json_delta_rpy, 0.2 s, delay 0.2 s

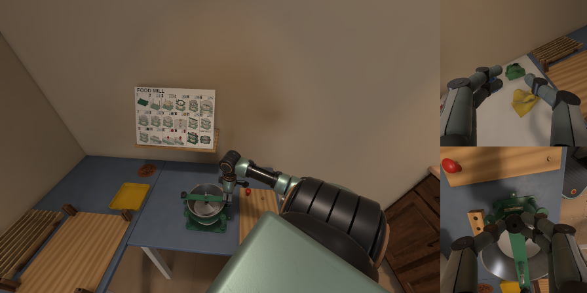R 380 -427 205, 0 0 -100, -51 86 0, 19, tips 0 -19 144, 12 18 146, -12 17 145. L 508 366 364, 84 43 -34, 29 -87 -39, 32, tips 0 25 145, 12 -24 147, -12 -24 147. Base. Head -48 40. Camera 110 -65 896, 51 -57 -64, -75 -66 0

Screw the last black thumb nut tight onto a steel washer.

{"right": {"position": {"x": -0.2, "y": 0.4, "z": 0.0}, "rotation": {"roll": 0.0, "pitch": 0.0, "yaw": -24.3}, "grip": 0.03}, "left": {"position": {"x": 0.0, "y": -0.3, "z": 0.1}}}
